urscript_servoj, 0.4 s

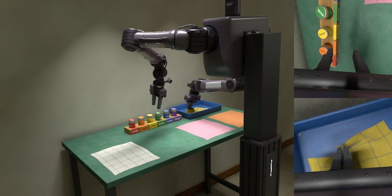R joints 19 -6 5 67 16 -54 -11, 646 -244 865, 49 -8 -87, -16 -99 0, 3. L joints 96 40 -119 108 -58 -17 65, 487 165 991, 26 0 -96, -96 1 -26, 45. Torso joints 874. Base. Camera -811 1069 1412, 82 -53 -23, -55 -83 -6
servoj([0.3344, -0.1052, 0.0889, 1.1632, 0.2861, -0.9397, -0.1984]) # right
rq_move(247) # right
servoj([1.6842, 0.6938, -2.0820, 1.8869, -1.0173, -0.2987, 1.1326]) # left
rq_move(150) # left
set_torso([0.874])
set_base([0.000, 0.000, 0.0000])

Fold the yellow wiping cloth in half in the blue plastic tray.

servoj([0.3979, -0.1012, 0.0883, 1.0762, 0.2826, -0.9164, -0.1851]) # right
rq_move(253) # right
set_base([0.000, 0.000, 0.0003])
